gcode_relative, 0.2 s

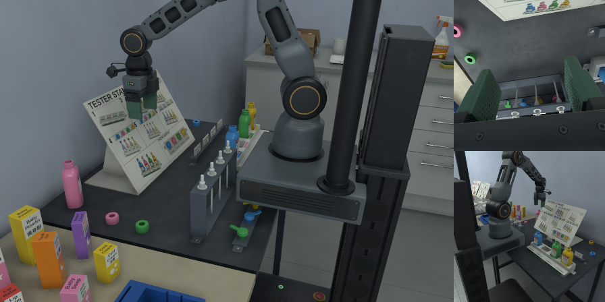R 483 107 246, -1 -1 -100, 1 -100 1, 74. Base. Camera -46 993 609, 27 -86 -44, -95 -31 2

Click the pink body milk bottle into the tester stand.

G91 G1 X29.0 Y38.4 Z6.2 A-0.2 B-0.4 C8.3 S74.3
